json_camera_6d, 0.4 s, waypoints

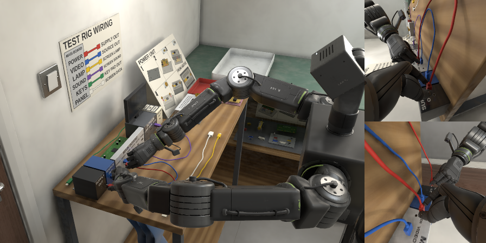R -186 154 1254, -73 40 56, -37 46 -81, 3, tips 10 27 105, 13 49 106, 5 37 56, -8 35 50, -18 34 45. L -229 212 1163, -71 39 58, -35 53 -77, 3, tips 11 -27 105, 14 -48 106, 5 -37 55, -8 -35 49, -18 -34 45. Base. Camera 851, 1 -85 -53
{"right": {"position": [-0.186, 0.154, 1.254], "rotation": [0.580, 0.794, 0.184, -0.367, 0.456, -0.811], "gripper": 0.003, "thumb": [0.010, 0.027, 0.105], "index": [0.013, 0.049, 0.106], "middle": [0.005, 0.037, 0.056], "ring": [-0.008, 0.035, 0.050], "little": [-0.018, 0.034, 0.045]}, "left": {"position": [-0.229, 0.212, 1.163], "rotation": [0.612, 0.753, 0.241, -0.346, 0.529, -0.775], "gripper": 0.003, "thumb": [0.011, -0.027, 0.105], "index": [0.014, -0.048, 0.106], "middle": [0.005, -0.037, 0.055], "ring": [-0.008, -0.035, 0.049], "little": [-0.018, -0.034, 0.045]}, "base": [0.000, 0.000, 0.000]}

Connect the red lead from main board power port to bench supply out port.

{"right": {"position": [-0.201, 0.167, 1.267], "rotation": [0.574, 0.798, 0.182, -0.373, 0.453, -0.810], "gripper": 0.000, "thumb": [0.012, 0.035, 0.103], "index": [0.014, 0.042, 0.104], "middle": [0.005, 0.037, 0.055], "ring": [-0.008, 0.035, 0.050], "little": [-0.018, 0.034, 0.045]}, "left": {"position": [-0.243, 0.225, 1.177], "rotation": [0.616, 0.746, 0.253, -0.337, 0.539, -0.772], "gripper": 0.000, "thumb": [0.012, -0.035, 0.103], "index": [0.014, -0.041, 0.104], "middle": [0.005, -0.037, 0.055], "ring": [-0.008, -0.035, 0.049], "little": [-0.018, -0.034, 0.045]}, "base": [0.000, 0.000, 0.000]}
